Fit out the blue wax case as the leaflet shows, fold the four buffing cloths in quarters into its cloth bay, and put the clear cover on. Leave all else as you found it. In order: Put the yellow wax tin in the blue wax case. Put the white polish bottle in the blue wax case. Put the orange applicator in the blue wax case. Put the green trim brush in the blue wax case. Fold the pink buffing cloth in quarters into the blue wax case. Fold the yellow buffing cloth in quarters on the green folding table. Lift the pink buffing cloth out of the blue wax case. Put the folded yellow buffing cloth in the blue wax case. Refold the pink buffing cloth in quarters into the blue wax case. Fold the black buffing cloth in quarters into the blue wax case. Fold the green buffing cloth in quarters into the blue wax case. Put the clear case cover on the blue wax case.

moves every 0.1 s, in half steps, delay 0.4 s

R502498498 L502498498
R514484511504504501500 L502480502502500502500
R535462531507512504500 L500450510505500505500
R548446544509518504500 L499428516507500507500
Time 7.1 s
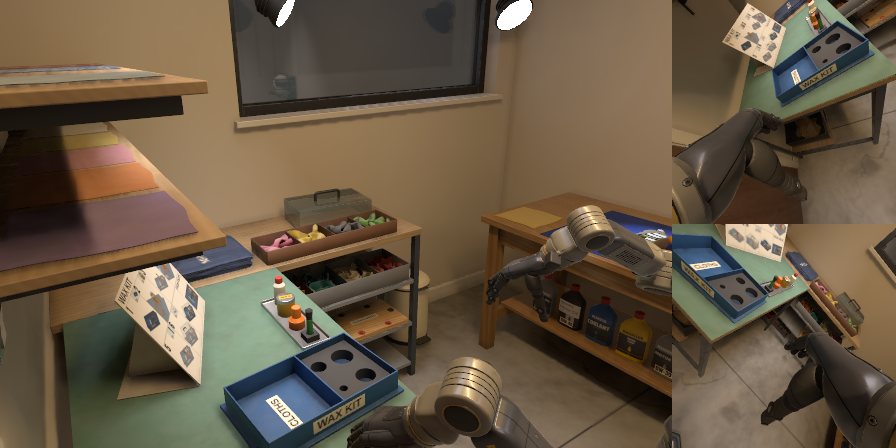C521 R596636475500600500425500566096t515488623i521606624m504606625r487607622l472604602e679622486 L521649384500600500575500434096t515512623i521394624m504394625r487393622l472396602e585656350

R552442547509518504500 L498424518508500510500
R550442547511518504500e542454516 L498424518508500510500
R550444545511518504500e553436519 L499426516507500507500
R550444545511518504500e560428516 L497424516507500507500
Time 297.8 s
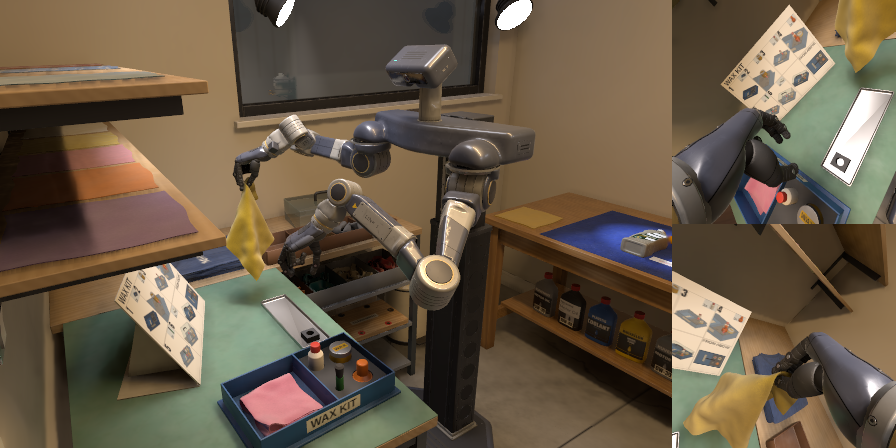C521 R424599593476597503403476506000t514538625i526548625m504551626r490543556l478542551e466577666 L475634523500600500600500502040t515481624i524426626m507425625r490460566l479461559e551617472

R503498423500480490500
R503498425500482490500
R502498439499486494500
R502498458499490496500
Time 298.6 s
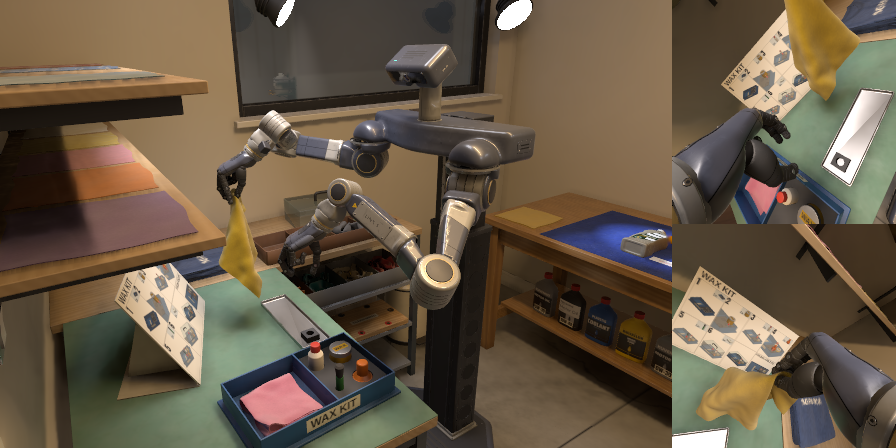C521 R423599563489599499402489482000t514538625i526548625m504551626r490543556l478542551e454575643 L475634522500600500600500502040t515481624i524426626m507425625r490460566l479461559e551617472

hold
hold
R504498501
hold
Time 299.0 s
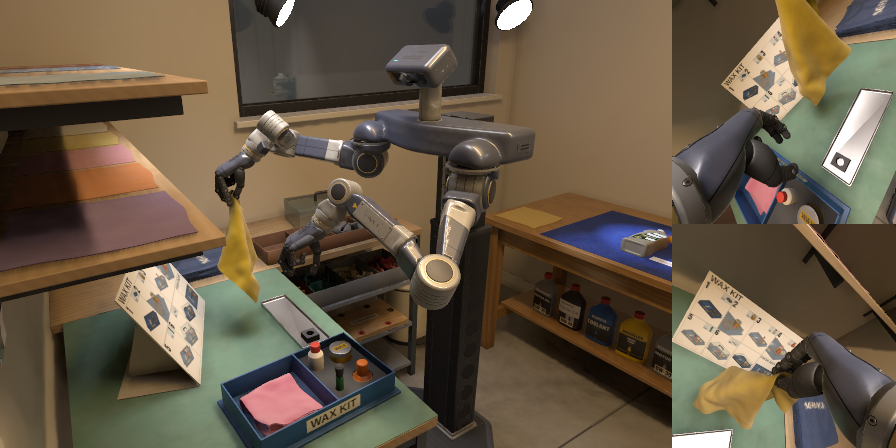C521 R424599561490599499402490481000t514538625i526548625m504551626r490543556l478542551e454574643 L475634523500600500600500502040t515481624i524426626m507425625r490460566l479461559e551617472

hold
hold
hold
hold
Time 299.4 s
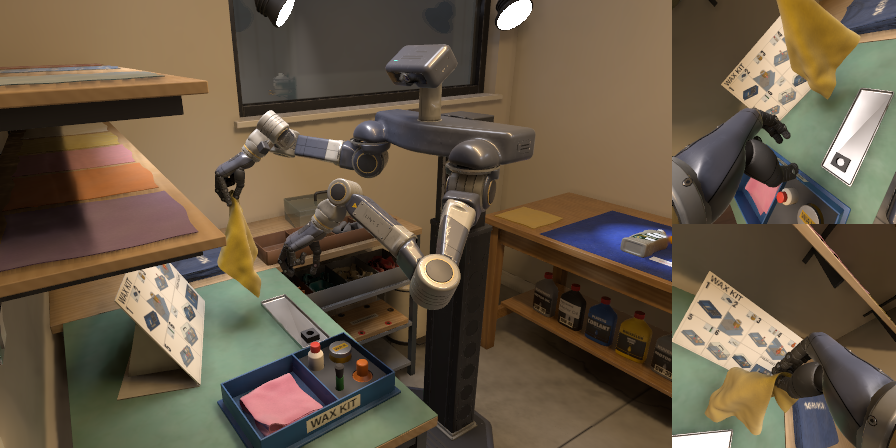C521 R424599561490599498402490481000t514538625i526548625m504551626r490543556l478542551e454574643 L475634523500600500600500502040t515481624i524426626m507425625r490460566l479461559e551617472

hold
hold
hold
hold
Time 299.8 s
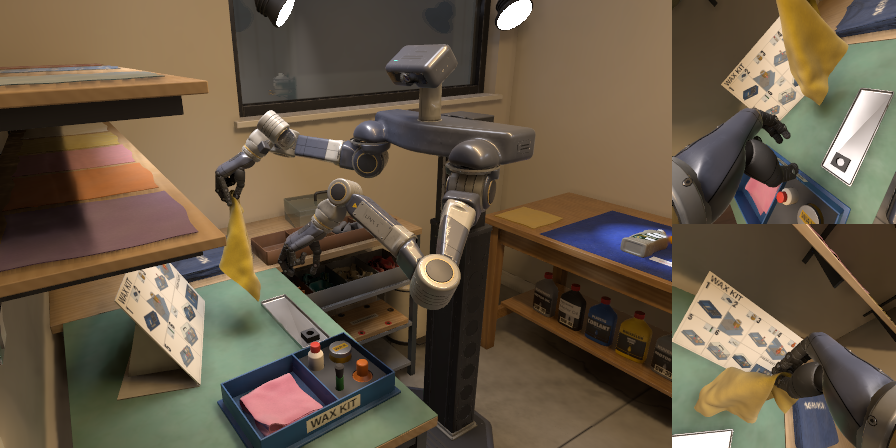C521 R424599561490599498402490481000t514538625i526548625m504551626r490543556l478542551e454574643 L475634523500600500600500502040t515481624i524426626m507425625r490460566l479461559e551617472

hold
hold
hold
hold
